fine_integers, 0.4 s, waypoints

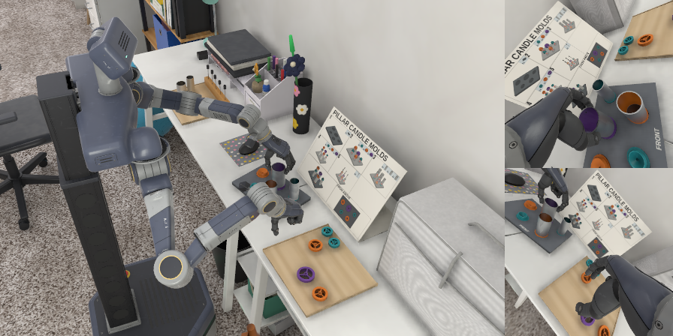R 444 -346 162, 0 1 -100, 91 42 1, 57, tips 15 10 125, 23 82 125, 7 82 125, -10 40 66, -21 39 59. L 561 -24 102, 0 0 -100, -83 56 0, 47, tips 15 -15 124, 24 -76 125, 6 -78 125, -10 -43 56, -22 -42 51. Base. Camera -19 -1336 1323, 26 72 -65, 94 -35 -1
44362,-34597,16203,16862,26507,103,5711,1496,1029,12459,2339,8250,12543,667,8230,12505,-977,4000,6606,-2143,3861,5923,56069,-2447,10235,14762,-27679,-18,4673,1453,-1530,12418,2376,-7646,12543,620,-7759,12525,-1039,-4297,5593,-2207,-4168,5081,0,0,0

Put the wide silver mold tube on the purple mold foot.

44364,-34597,16201,16857,26499,87,5702,1503,1039,12461,2335,8244,12545,664,8236,12501,-981,3991,6601,-2097,3912,5874,56078,-2410,9313,14771,-27684,-1,3203,1530,-3321,12121,2284,-6756,12423,601,-6842,12316,-1076,-4247,5563,-2150,-4127,5118,-8,-2,-1
